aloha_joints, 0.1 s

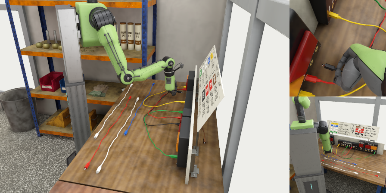R joints 13 5 94 -99 139, 521 -208 36, 56 32 -76, -52 -57 -63, 0, tips 17 39 106, 19 54 108, 6 45 63, -11 44 56. Torso joints 773. Base. Camera -190 -1471 697, 32 84 -44, 93 -36 0
[0.234, 0.086, 1.635, -1.734, 2.421, 0.00, 0.017, 0.039, 0.106, 0.019, 0.054, 0.108, 0.006, 0.045, 0.063, -0.011, 0.044, 0.056, 0.773, 0.000, 0.000, 0.000]

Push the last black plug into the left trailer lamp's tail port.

[0.229, 0.090, 1.638, -1.713, 2.417, 0.00, 0.018, 0.044, 0.103, 0.020, 0.049, 0.105, 0.006, 0.045, 0.063, -0.011, 0.044, 0.056, 0.773, 0.000, 0.000, 0.000]
